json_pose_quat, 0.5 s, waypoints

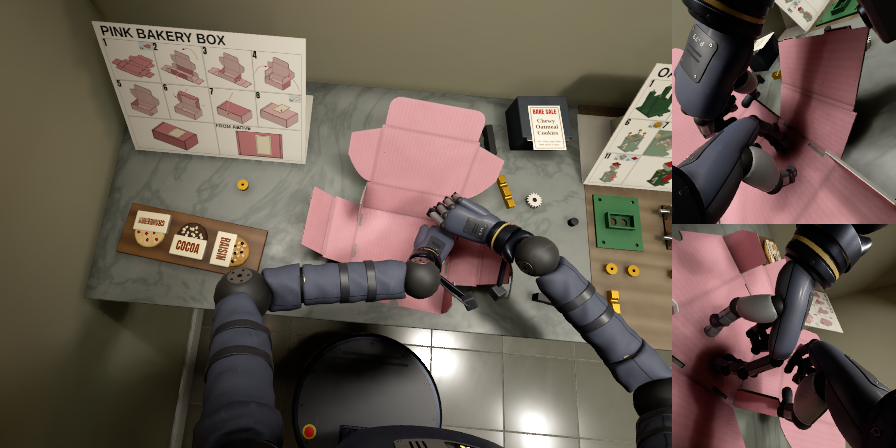R 533 -76 77, 60 10 -80, 11 97 20, 9, tips 10 31 104, 18 66 107, 6 44 74, -10 40 66, -21 39 60. L 447 -58 17, 1 -1 -100, -89 46 -1, 28, tips 15 -27 124, 24 -70 125, 6 -72 125, -10 -40 66, -21 -39 60. Base. Camera 244 155 947, 26 1 -97, 10 -100 1
{"right": {"position": [0.533, -0.076, 0.077], "rotation": [0.309, 0.083, 0.944, 0.079], "gripper": 0.009, "thumb": [0.010, 0.031, 0.104], "index": [0.018, 0.066, 0.107], "middle": [0.006, 0.044, 0.074], "ring": [-0.010, 0.040, 0.066], "little": [-0.021, 0.039, 0.060]}, "left": {"position": [0.447, -0.058, 0.017], "rotation": [0.002, -0.518, 0.855, -0.007], "gripper": 0.028, "thumb": [0.015, -0.027, 0.124], "index": [0.024, -0.070, 0.125], "middle": [0.006, -0.072, 0.125], "ring": [-0.010, -0.040, 0.066], "little": [-0.021, -0.039, 0.060]}, "base": [0.000, 0.000, 0.000]}

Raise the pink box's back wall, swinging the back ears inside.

{"right": {"position": [0.533, -0.076, 0.064], "rotation": [0.302, 0.086, 0.946, 0.083], "gripper": 0.014, "thumb": [0.029, 0.025, 0.108], "index": [0.017, 0.066, 0.107], "middle": [0.006, 0.044, 0.073], "little": [-0.021, 0.039, 0.059]}, "left": {"position": [0.445, -0.055, 0.006], "rotation": [-0.003, -0.516, 0.857, -0.001], "gripper": 0.034, "thumb": [0.014, -0.018, 0.125], "index": [0.024, -0.069, 0.125], "middle": [0.006, -0.068, 0.125]}, "base": [0.000, 0.000, 0.001]}
